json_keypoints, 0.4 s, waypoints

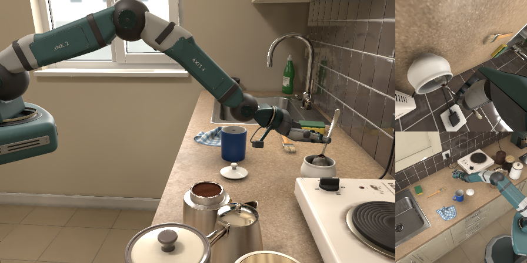R 697 -506 111, 34 -94 -8, 81 33 -48, 0, tips 16 39 124, 17 52 124, 6 45 63. Camera -65 -890 412, 60 73 -33, 77 -64 -1
{"arm": {"points": [656.7, -393.4, 121.1, 689.1, -509.3, 115.8, 705.3, -502.6, 106.2], "thumb": [15.6, 39.3, 123.8], "index": [16.7, 51.9, 124.0], "middle": [6.5, 45.3, 63.0]}}

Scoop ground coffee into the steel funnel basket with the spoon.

{"arm": {"points": [656.7, -392.3, 114.1, 692.9, -507.0, 108.6, 707.9, -500.0, 97.3], "thumb": [16.9, 50.2, 120.1], "index": [18.6, 43.5, 120.6], "middle": [6.5, 45.2, 62.8]}}
